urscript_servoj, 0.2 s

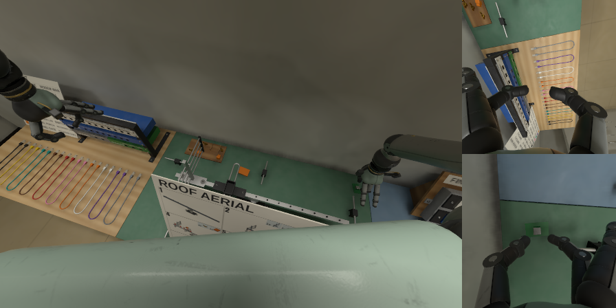R joints 66 65 -118 62 -46 1 -73, 386 -655 56, -9 -19 -98, -98 21 5, 29, tips 0 -24 145, 23 102 129, 0 22 146, -23 101 130. L joints 129 64 -131 92 -84 16 78, 503 481 413, 0 0 -100, -82 57 0, 30, tips 0 25 129, 23 -101 131, 0 -23 131, -23 -103 129. Torso joints 933. Base. Camera 123 -5 844, 52 -4 -85, -7 -100 0
servoj([1.1504, 1.1312, -2.0538, 1.0859, -0.8112, 0.0115, -1.2794]) # right
rq_move(197) # right
set_thumb([0.000, -0.024, 0.145]) # right
set_index([0.023, 0.102, 0.129]) # right
set_middle([0.000, 0.022, 0.146]) # right
set_ring([-0.023, 0.101, 0.130]) # right
servoj([2.2481, 1.1142, -2.2852, 1.6095, -1.4673, 0.2747, 1.3698]) # left
rq_move(193) # left
set_thumb([0.000, 0.025, 0.129]) # left
set_index([0.023, -0.101, 0.131]) # left
set_middle([0.000, -0.023, 0.131]) # left
set_ring([-0.023, -0.103, 0.129]) # left
set_torso([0.933])
set_base([0.000, 0.000, 0.0000])

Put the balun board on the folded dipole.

servoj([1.1503, 1.1285, -2.0536, 1.0813, -0.8117, 0.0134, -1.2803]) # right
set_middle([0.000, 0.022, 0.147]) # right
set_ring([-0.023, 0.103, 0.129]) # right
servoj([2.2477, 1.1150, -2.2851, 1.6109, -1.4670, 0.2740, 1.3707]) # left
set_index([0.023, -0.103, 0.129]) # left
set_middle([0.000, -0.023, 0.130]) # left
set_ring([-0.023, -0.102, 0.129]) # left
set_base([0.000, 0.000, 0.0004])
